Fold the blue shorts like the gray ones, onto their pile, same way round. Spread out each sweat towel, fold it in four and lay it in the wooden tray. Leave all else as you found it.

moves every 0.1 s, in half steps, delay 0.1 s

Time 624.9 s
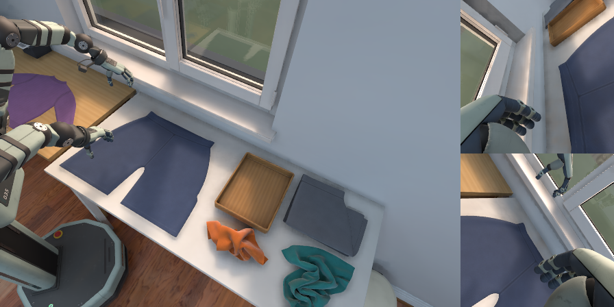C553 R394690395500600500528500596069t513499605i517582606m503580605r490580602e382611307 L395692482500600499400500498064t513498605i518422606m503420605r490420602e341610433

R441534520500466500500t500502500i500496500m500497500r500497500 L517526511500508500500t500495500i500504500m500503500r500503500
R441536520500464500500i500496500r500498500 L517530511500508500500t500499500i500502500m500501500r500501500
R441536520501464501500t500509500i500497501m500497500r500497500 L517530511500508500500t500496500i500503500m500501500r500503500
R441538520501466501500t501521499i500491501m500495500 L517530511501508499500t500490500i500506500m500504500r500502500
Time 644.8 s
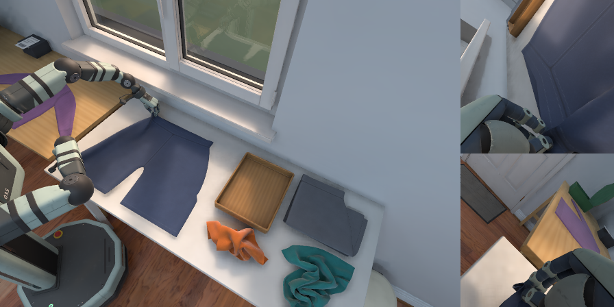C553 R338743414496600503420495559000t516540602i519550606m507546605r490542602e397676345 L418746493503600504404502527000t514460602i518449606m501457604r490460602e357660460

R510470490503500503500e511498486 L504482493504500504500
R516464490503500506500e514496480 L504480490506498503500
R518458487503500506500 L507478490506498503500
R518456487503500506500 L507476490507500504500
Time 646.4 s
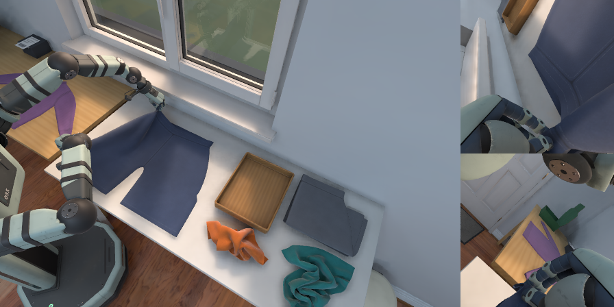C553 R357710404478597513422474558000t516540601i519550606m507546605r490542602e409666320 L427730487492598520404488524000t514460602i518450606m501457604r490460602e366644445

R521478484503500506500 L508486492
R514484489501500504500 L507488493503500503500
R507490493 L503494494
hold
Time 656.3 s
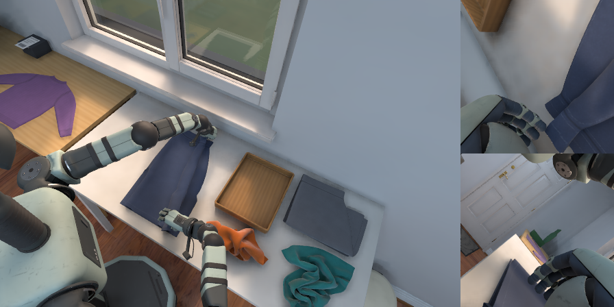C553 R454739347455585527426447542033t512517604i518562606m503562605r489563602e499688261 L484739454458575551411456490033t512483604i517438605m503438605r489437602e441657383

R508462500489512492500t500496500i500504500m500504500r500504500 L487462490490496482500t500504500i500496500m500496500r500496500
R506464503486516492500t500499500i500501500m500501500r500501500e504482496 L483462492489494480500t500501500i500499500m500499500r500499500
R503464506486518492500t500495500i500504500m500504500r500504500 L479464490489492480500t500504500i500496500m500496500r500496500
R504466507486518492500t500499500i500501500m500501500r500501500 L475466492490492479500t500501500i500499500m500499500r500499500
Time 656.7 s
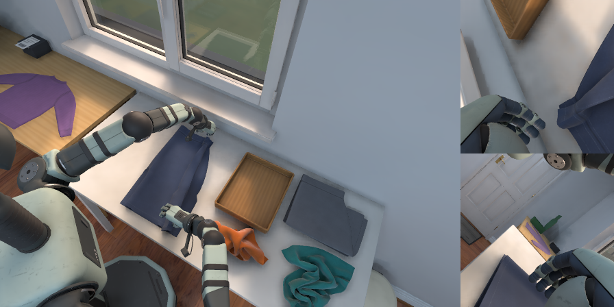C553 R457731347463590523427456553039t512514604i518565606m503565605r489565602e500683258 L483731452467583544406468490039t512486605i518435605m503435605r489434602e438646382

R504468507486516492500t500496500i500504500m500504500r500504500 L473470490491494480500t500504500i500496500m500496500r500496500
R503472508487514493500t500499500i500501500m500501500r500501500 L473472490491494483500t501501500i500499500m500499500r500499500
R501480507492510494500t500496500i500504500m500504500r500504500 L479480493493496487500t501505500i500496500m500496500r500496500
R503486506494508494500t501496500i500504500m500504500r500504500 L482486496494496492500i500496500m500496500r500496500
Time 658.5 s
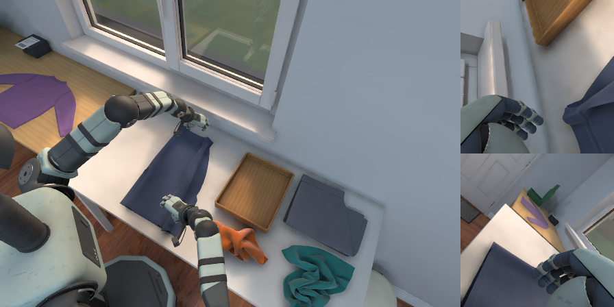C553 R458723350474595516434470569053t513507604i518572606m503572605r489572602e501675259 L476723450480592534402484486052t513493605i518428606m503428605r489428602e431634383

R499498499 L475506480490506496500t500497500i500503500m500503500
L469510477490506496500t500494500i500503500r500505500
L467512473489508494500t501481497i500511499m500507499
L466516469486508494500t500498500i500502500m500503500
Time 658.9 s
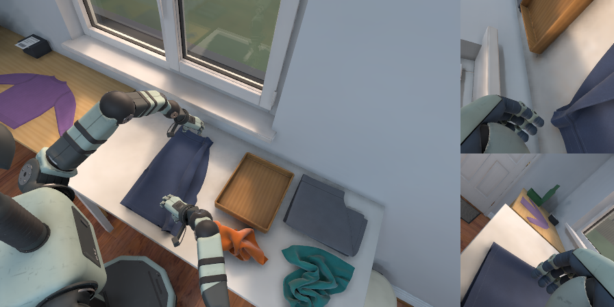C553 R458723350474595516434470569053t513507604i518572606m503572605r489572602e501675259 L471725445484594529401486491044t513487605i518431606m503431605r489432602e428631385

L466518469484508493500t500499500i500504500m500505500r500504500
L469520469484508493500t500498500i500503500m500502500r500506500
L472520472486510494500t501482495i500512498m500505499r500506500
L475522472486510494500t500499500i500502500m500502500r500501500
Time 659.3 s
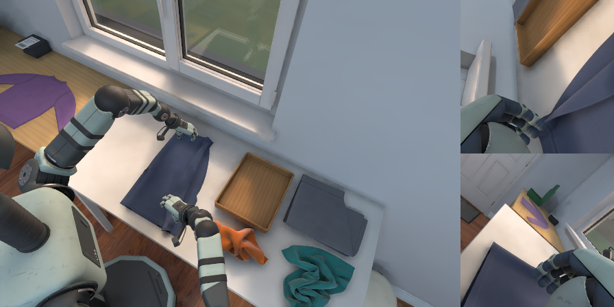C553 R458723350474595516434470569053t513507604i518572606m503572605r489572602e501675259 L464729439491598519400491498031t513480604i518438605m503436605r489437602e424630389

L476524470483508494500t499501501i500502500m500504500r500503500
L480524472483508494500t499505503i500502501m500504501r500504500
L480526475486510494500t500500501m500504500
L482526476487510493500t500496500i500504500m500505500r500505500
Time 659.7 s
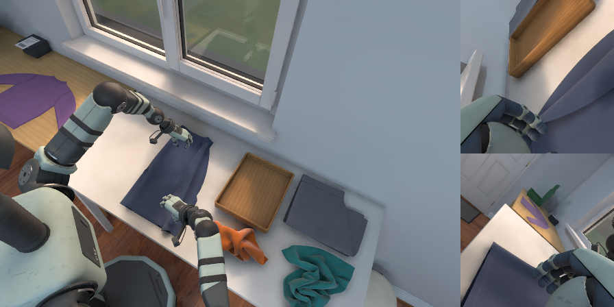C553 R458723350474595516434470569053t513507604i518572606m503572605r489572602e501675259 L460734433496600508400496506023t513477605i518443605m503440605r489441602e421632395

L484528476487508493500t500496500i500505500m500505500r500504500
L486530477489508492500t500495500i500505500m500505500r500504500
L490534476493508490500m500505500r500504500
L496536473497506489500t500496500i500504500m500505500r500504500
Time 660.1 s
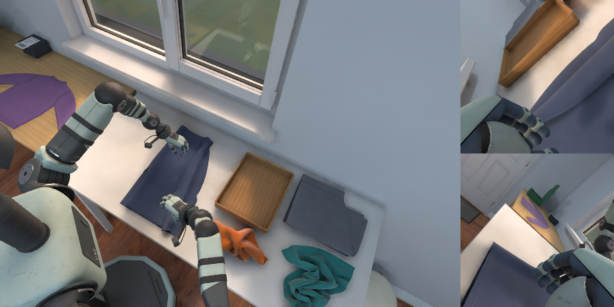C553 R458723350474595516434470569053t513507604i518572606m503572605r489572602e501675259 L457741428502600500401502512013t513473605i518449605m503446605r489446602e418637401

L501538473499506487500m500505500r500504500
L506538472499506487500t501491497i500505498m500502499r500505500
L511530472499506490500t500499500i500502500m500501500r500501500
L514524472499504493500t500497499i500502500m500501500r500502500
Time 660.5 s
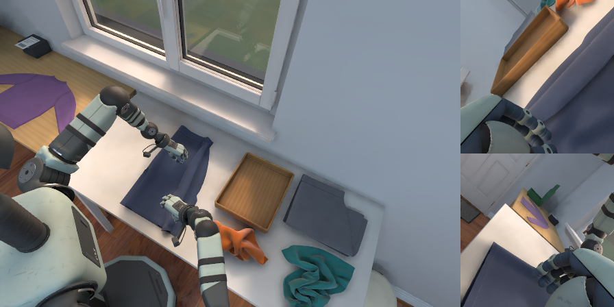C553 R458723350474595516434470569053t513507604i518572606m503572605r489572602e501675259 L458749422511599498402511517002t513467604i518453605m503451605r489451602e418644406

L523512469t500492497i500505498m500503499
L528506466t499502500i500499500m500501500
L530500465501500499500m500501500
L530498465t500505502i500498501m500500501
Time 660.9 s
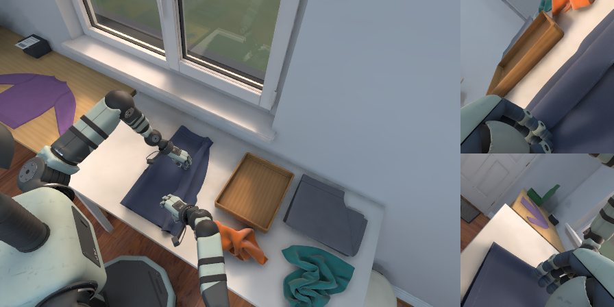C553 R458723350474595516434470569053t513507604i518572606m503572605r489572602e501675259 L463752416513599498403513518000t513465603i518454604m503452605r489452602e421647405

L528498466t501499500i500501500r500503500
L530498467t501491497i500505498m500502499r500505500
L530498467t502487495i499507497m500503498r500505500
L531498466t501492498i500504499m500502499
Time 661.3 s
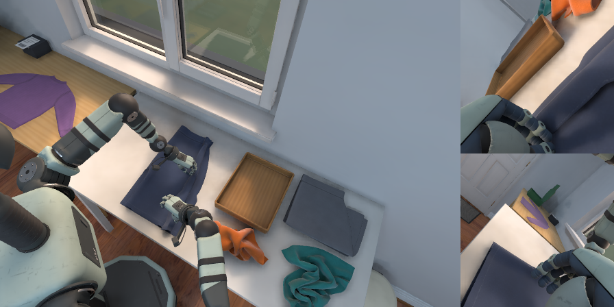C553 R458723350474595516434470569053t513507604i518572606m503572605r489572602e501675259 L470752409514599498403514518000t513464603i518455604m503453605r489455602e425647400

L531498466t501496499
L530498467i500503499
L531498466t500506502i500498501m500498501r500495500e524502470
L532496465
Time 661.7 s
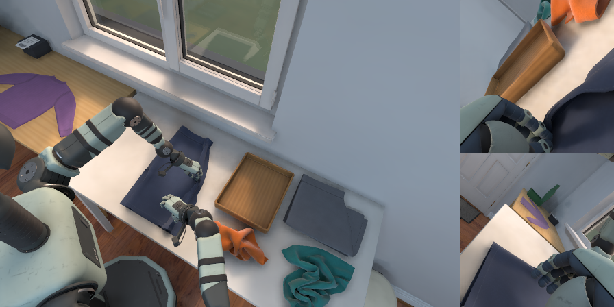C553 R458723350474595516434470569053t513507604i518572606m503572605r489572602e501675259 L477752402513599498403514518000t513463603i518455605m503455604r489457602e429646395

L531494466
L530490467t500504501i500498500m500498501r500497500
L520486477500496503500t500503500i500498499m500498500r500497500
L508478486501490507500t500502500i500499500m500499500r500499500
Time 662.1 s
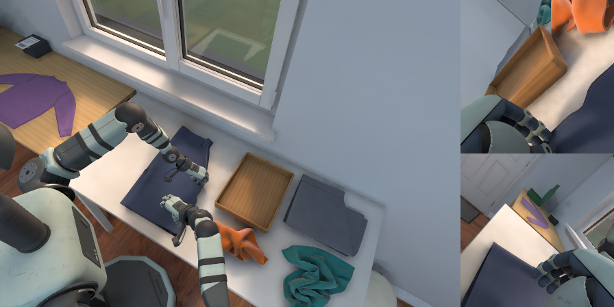C553 R458723350474595516434470569053t513507604i518572606m503572605r489572602e501675259 L484751395513599498402513518003t512469605i518453605m503452605r489452602e433645389

L501468490501486510500t500504500i500496500m500496500r500496500
L500460492500484511500t500502500i500498500m500498500r500499500
L500456492500486511500t500505500i500495500m500495500r500496500
L500454494501488510500t500501500i500499500m500499500r500499500
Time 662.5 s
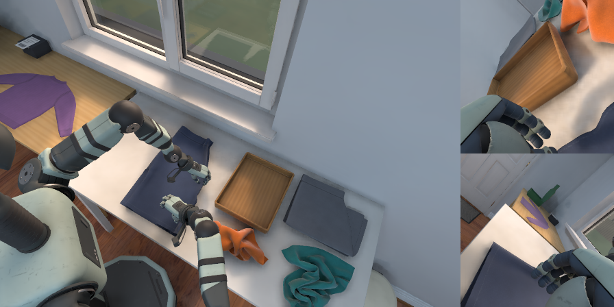C553 R458723350474595516434470569053t513507604i518572606m503572605r489572602e501675259 L484744393506600499400506508010t512472604i518450605m503449605r489449602e433637382

L500460497503490508500t500504500i500496500m500497500r500496500
L499470499501492507500m500498500
L499482499i500498500
hold
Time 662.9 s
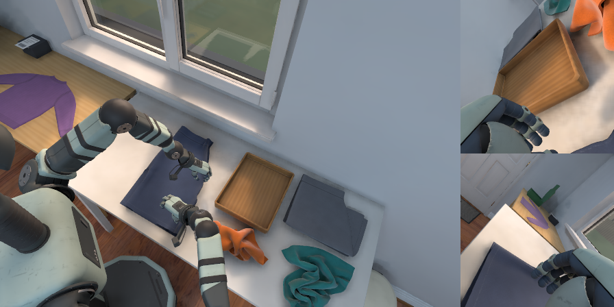C553 R458723350474595516434470569053t513507604i518572606m503572605r489572602e501675259 L484737393500600500400500501017t512475604i518446605m503446605r489445602e432629375

hold
L497500500
B500500501
B502502507
B506505520
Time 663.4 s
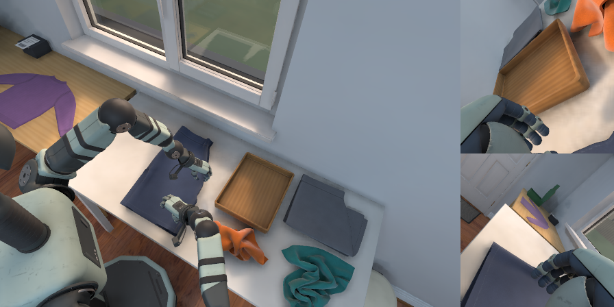C553 R458723350473595516434470569053t513507604i518572606m503572605r489572602e501675260 L484736393500600500400500501018t512476604i518446605m503446605r489445602e431629375

B510509535
B513513548
B516516558
B518517567
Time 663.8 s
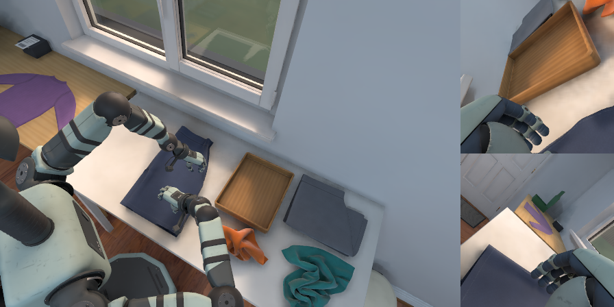C553 R455723361472595514428470563053t513507604i518572606m503572605r489572602e505675276 L476736406499600500400499491018t512476604i518446605m503446605r489445602e425629384

B519518572
B519519573
B519520572
B518519569
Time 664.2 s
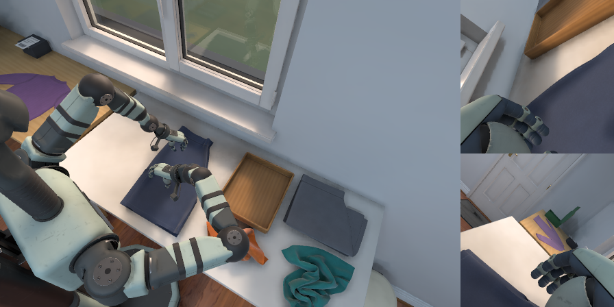C553 R442723385470595507417470546053t513507604i518572606m503572605r489572602e509675312 L454737434499600500404499471018t512476604i518446605m503446605r489445602e409629401

B516516561
B513513550
B510510538
B507506525
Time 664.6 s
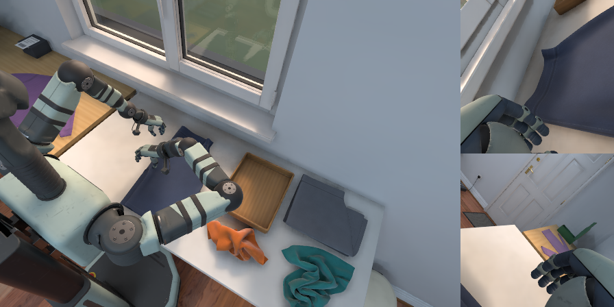C553 R426723404469595501409470530053t513507604i518572606m503572605r489572602e507675344 L429737454500600500411500454018t512476604i518446605m503446605r489445602e391629413

B503502511
hold
hold
hold
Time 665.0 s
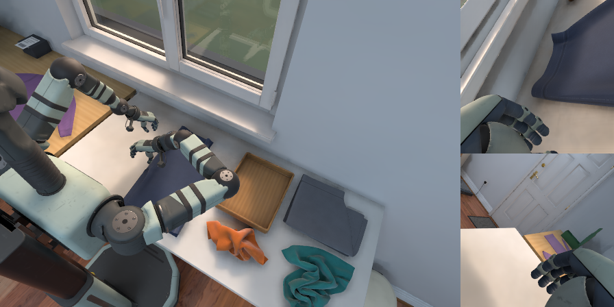C553 R422723408469595500408470526053t513507604i518572606m503572605r489572602e505675352 L423737458500600500414500450018t512476604i518446605m503446605r489445602e387629415

hold
hold
R507500499499506499500 L500498500
R520498497499512496500t500501500 L501496501t501501500i500499500m500499500r500499500
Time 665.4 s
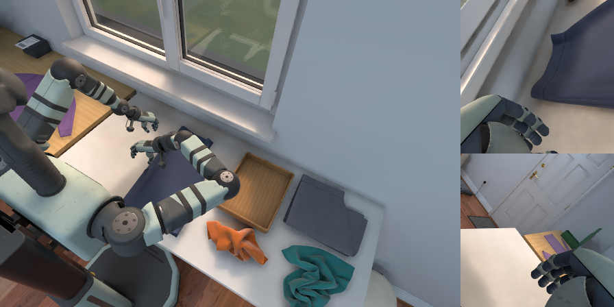C553 R423723408469595500408470526053t513507604i518572606m503572605r489572602e505675351 L423737458500600500414500450018t512476604i518446605m503446605r489445602e387629415

R533498499497518494500i500499500m500499500 L504492501
R540500500496522493500r500499500 L504492504i500498500m500498500
R547502504496526490500t500504500i499498500 L507494507t500501500r500499500
R551502508496530490500t500501500i500499500m500499500r500498500 L510494507t500502500i500498500m500498500r500498500
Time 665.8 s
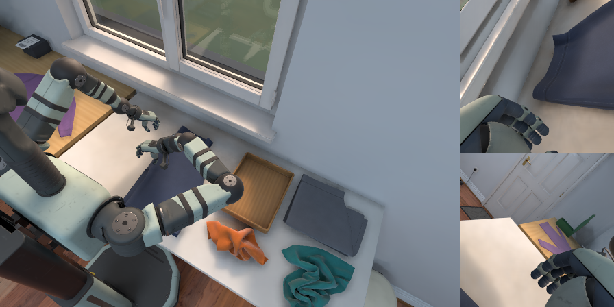C553 R429723408473596502411474538052t513507604i518571606m503571605r489572602e508674347 L424735459500600500414500450019t513477604i518445605m503445605r489444602e387629415

R552502513496532490500t500504500i500499500m500499500 L513494510
R554504517496532490500t499500500i500499500m500498500 L514494508500498500500t500502500m500498500
R552506521496530490500r500499500 L516496510i500499500r500499500
R552506524494530489500t499500500i500499500r500499500e503498497 L517496511t500502500i500498500r500499500
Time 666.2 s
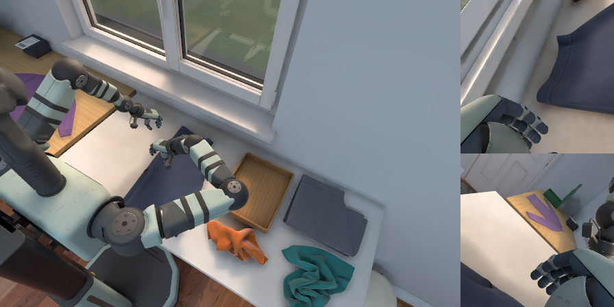C553 R441724411481598504421482558048t513510604i518570606m503570605r489570602e511672341 L427735461499600500414499449023t513478604i518443605m503443605r489442602e388629415

R550506527494530489500t500501500i500499500 L520496511m500499500r500498500
R548508531496532490500i500499500m500499500r500498500 L521496513t500502500m500499500
R547508535496532490500t501503500i500499500r500499500 L523496514501498499500i500499500m500498500r500498500
R545508537496532490500t501508500i500496500m500497500r500498500 L523498511t500502500i500498500
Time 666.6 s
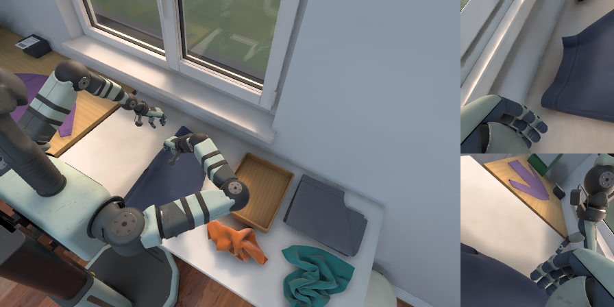C553 R453725417489599504435490576046t512510604i518569606m503569605r489569602e511671340 L431734464499600500414499449026t513480604i518441605m503441605r489441602e389631415

R544508541496530490500t500501500i500499500m500499500r500499500 L525500511m500498500
R541510544494530489500t500506500i500496500m500497500 L524498513t500502500r500499500
R537510548493532490500t500497500i500500499m500499500r500499500e482498538 L525498514t500502500i500498500m500498500r500498500
R537512551496532493500e479506541 L527500513499500501500
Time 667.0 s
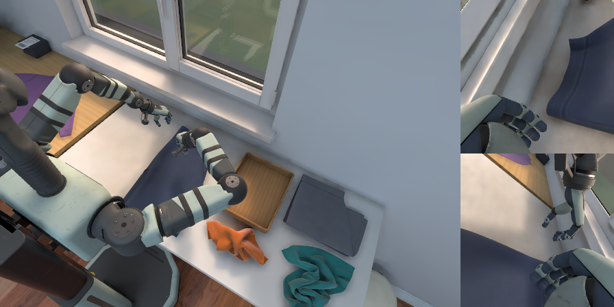C553 R463728426496600501454497589040t513514604i518567606m503567605r489568602e509669345 L437734467500600500414500449030t512482604i518439605m503439605r489439602e391634416

R538514555496532496500i500501500m500501500 L534502511496500501500t500502500i500498500m500498500r500497500
R540518559493532499500 L541506513496500501500r500498500
R542524565493532501500 L545512511496500504500t500503500i500497500m500497500r500497500
R544524569494532500500 L550510513496500504500t500502500i500499500m500499500r500499500
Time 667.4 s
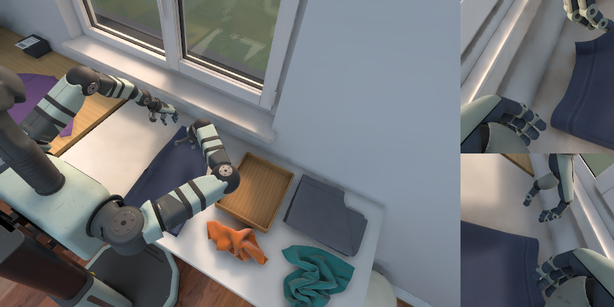C553 R472731438499600497477503597042t513512604i518567605m503567605r489567602e504669354 L445735470498600498414497449034t512484604i518437605m503437605r489436602e393638418

R541526566494528500500 L550512510494500503500t500503500i500497500m500497500r500497500
R538524561494526500500e441518562 L545512508494498503500i500499500m500499500r500499500
R528518548497520500500 L537510506t500503500i500498500m500498500r500498500
R520512534499516499500 L528506503499500501500
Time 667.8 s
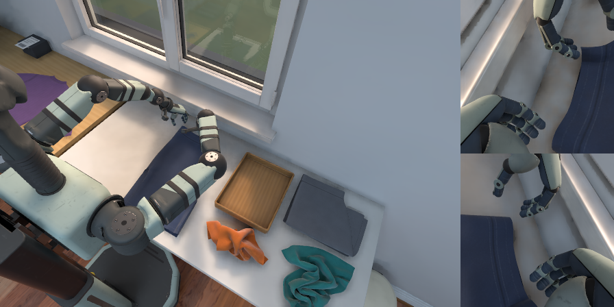C553 R481737453497600492498508600042t513512604i518567605m503567605r489567602e493671367 L455738472495600493415492448039t512486604i518435605m503435605r489434602e397648419

R511502517 L513498501
hold
hold
hold
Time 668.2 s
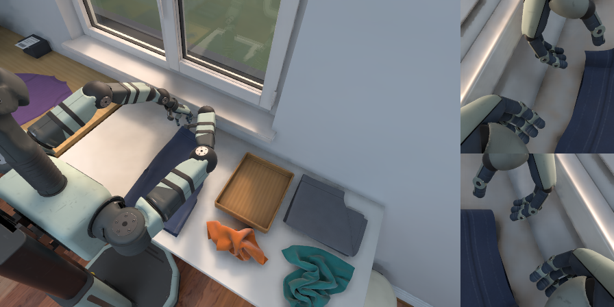C553 R484739458496600491505509599042t513512604i518567605m503567605r489567602e487672371 L459739473494600492415491448042t512488604i518434605m503434605r489433602e398652420

R497504500 L501504499
R496510504 L503512500
R496518507 L504518499
R497524506 L504524499
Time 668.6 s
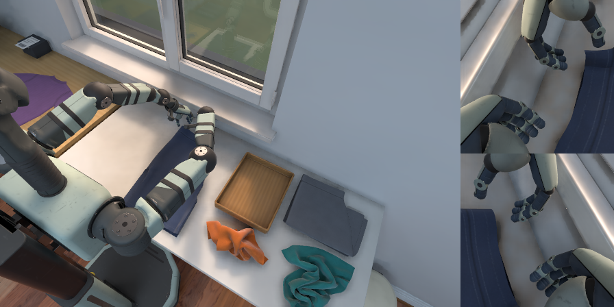C553 R484740459496600491505509599042t513512604i518567605m503567605r489567602e486673372 L460740473495600493415491448042t512488604i518434605m503434605r489433602e398654420

R497528503 L504528499
R499530499 L500532497
R500530497 L499530499
R503526494 L497526497
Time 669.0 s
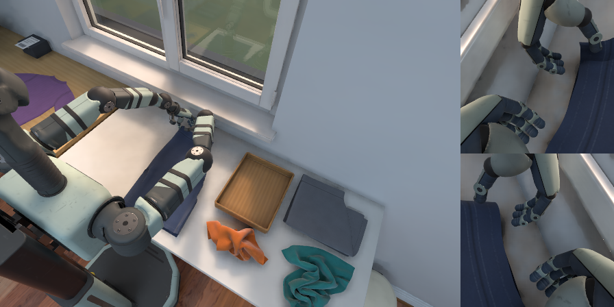C553 R484746460496600491505509599042t513512604i518567605m503567605r489567602e483676374 L461746473495600492415491448042t512488604i518434605m503434605r489433602e399659421

R504520493 L497520497
R504514493 L497514497
hold
L499500499
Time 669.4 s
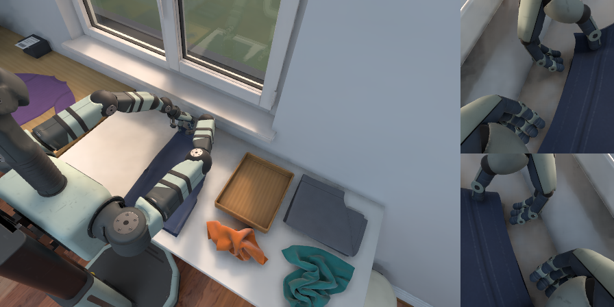C553 R484751460496600491505509599042t513512604i518567605m503567605r489567602e483679374 L460751473494600492415491448042t512488604i518434605m503434605r489433602e399663421

Lt501500500
hold
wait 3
R496498496
hold
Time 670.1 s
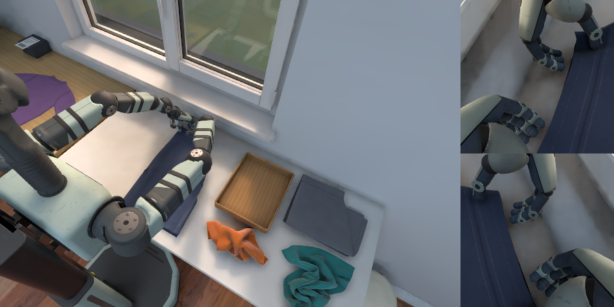C553 R485752460496600491505509599042t513512604i518567605m503567605r489567602e483679374 L460752473495600492415491448042t513488604i518434605m503434605r489433602e399664421

hold
hold
R499502496 L497502497t500499500
R499506496 L497506497
R499508496 L497508497
